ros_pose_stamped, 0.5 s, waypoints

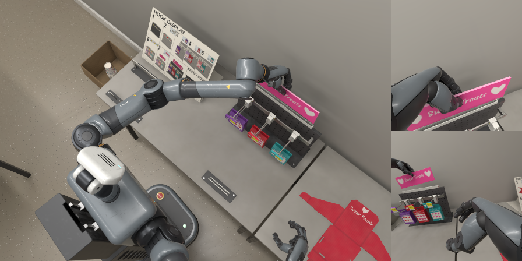R 420 -452 301, 17 72 -67, 98 -16 7, 53, tips 16 12 124, 27 82 124, 6 82 125, -13 40 66. L 758 -88 438, 7 -52 -85, -99 -13 0, 1, tips 17 -37 123, 24 -53 124, 6 -54 124, -14 -43 57. Base. Camera 176 -340 1584, 19 29 -94, 76 -65 -5
right_pose: {position: {x: 0.4201, y: -0.4524, z: 0.3007}, orientation: {x: -0.688, y: -0.603, z: -0.329, w: 0.235}}
right_gripper: {position: 0.0533}
right_thumb: {thumb_x: 0.0164, thumb_y: 0.0119, thumb_z: 0.1237}
right_index: {index_x: 0.0267, index_y: 0.0817, index_z: 0.1245}
right_middle: {middle_x: 0.0056, middle_y: 0.0818, middle_z: 0.1247}
right_ring: {ring_x: -0.0131, ring_y: 0.0400, ring_z: 0.0665}
left_pose: {position: {x: 0.7583, y: -0.0878, z: 0.4384}, orientation: {x: 0.724, y: -0.634, z: 0.205, w: 0.178}}
left_gripper: {position: 0.0006}
left_thumb: {thumb_x: 0.0166, thumb_y: -0.0367, thumb_z: 0.1234}
left_index: {index_x: 0.0240, index_y: -0.0533, index_z: 0.1244}
left_middle: {middle_x: 0.0056, middle_y: -0.0544, middle_z: 0.1241}
left_ring: {ring_x: -0.0136, ring_y: -0.0429, ring_z: 0.0567}
base: {forward: 0.0000, left: 0.0000, turn_left: 0.000}

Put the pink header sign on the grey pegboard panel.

right_pose: {position: {x: 0.4196, y: -0.4526, z: 0.2997}, orientation: {x: -0.686, y: -0.603, z: -0.333, w: 0.235}}
right_gripper: {position: 0.0535}
right_thumb: {thumb_x: 0.0165, thumb_y: 0.0117, thumb_z: 0.1237}
right_index: {index_x: 0.0264, index_y: 0.0818, index_z: 0.1245}
right_middle: {middle_x: 0.0056, middle_y: 0.0819, middle_z: 0.1247}
right_ring: {ring_x: -0.0132, ring_y: 0.0399, ring_z: 0.0666}
left_pose: {position: {x: 0.7639, y: -0.0873, z: 0.4224}, orientation: {x: 0.736, y: -0.621, z: 0.210, w: 0.170}}
left_thumb: {thumb_x: 0.0185, thumb_y: -0.0471, thumb_z: 0.1204}
left_index: {index_x: 0.0230, index_y: -0.0468, index_z: 0.1219}
left_middle: {middle_x: 0.0056, middle_y: -0.0504, middle_z: 0.1221}
left_ring: {ring_x: -0.0133, ring_y: -0.0416, ring_z: 0.0569}
base: {forward: 0.0000, left: 0.0001, turn_left: 0.000}
